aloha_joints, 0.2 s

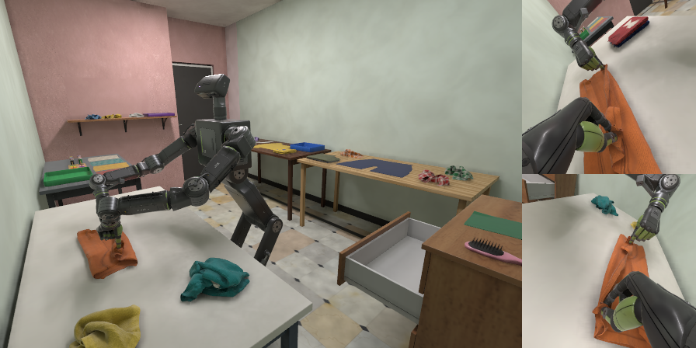R joints 51 25 -42 49 83 -84 -74, 536 -198 815, -16 0 -99, 10 99 -2, 0, tips 16 40 123, 17 54 124, 6 45 63, -10 43 56, -22 41 51. L joints 57 17 -52 50 84 -73 -69, 569 88 836, -3 0 -100, -6 100 0, 0, tips 15 -40 125, 16 -55 126, 6 -45 62, -10 -42 56, -22 -41 51. Torso joints 457. Base. Camera 664 1154 1370, -59 -76 -27, -79 61 -2
[0.994, 0.293, -0.912, 0.872, 1.471, -1.282, -1.198, 0.00, 0.015, -0.040, 0.125, 0.016, -0.055, 0.126, 0.006, -0.045, 0.062, -0.010, -0.042, 0.056, -0.022, -0.041, 0.051, 0.895, 0.432, -0.727, 0.849, 1.444, -1.471, -1.298, 0.00, 0.016, 0.040, 0.123, 0.017, 0.054, 0.124, 0.006, 0.045, 0.063, -0.010, 0.043, 0.056, -0.022, 0.041, 0.051, 0.457, 0.000, 0.000, 0.000]

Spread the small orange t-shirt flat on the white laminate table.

[1.023, 0.238, -0.909, 0.734, 1.477, -1.283, -1.272, 0.00, 0.021, -0.081, 0.102, 0.026, -0.012, 0.101, 0.006, -0.045, 0.063, -0.010, -0.043, 0.056, -0.021, -0.041, 0.051, 0.917, 0.410, -0.731, 0.795, 1.441, -1.475, -1.318, 0.00, 0.020, 0.072, 0.105, 0.023, 0.023, 0.105, 0.006, 0.045, 0.063, -0.010, 0.043, 0.056, -0.021, 0.041, 0.052, 0.457, 0.000, 0.000, 0.000]
